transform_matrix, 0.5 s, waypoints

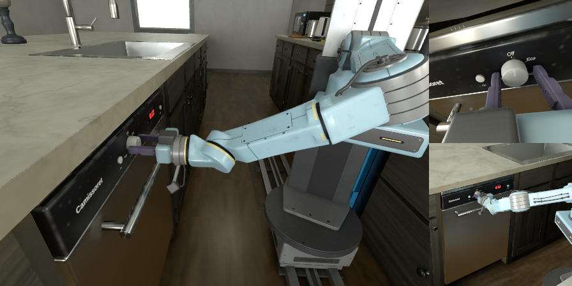R 625 -405 778, 46 -89 0, -89 -46 0, 49. Camera 920 -39 1033, -77 -42 -47, -49 87 3
matrix: 0.004 -0.888 0.459 0.625 -0.003 -0.459 -0.888 -0.405 1.000 0.002 -0.005 0.778; gripper: 0.049

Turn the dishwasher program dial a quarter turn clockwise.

matrix: 0.004 -0.888 0.460 0.625 -0.003 -0.460 -0.888 -0.411 1.000 0.002 -0.005 0.778; gripper: 0.003
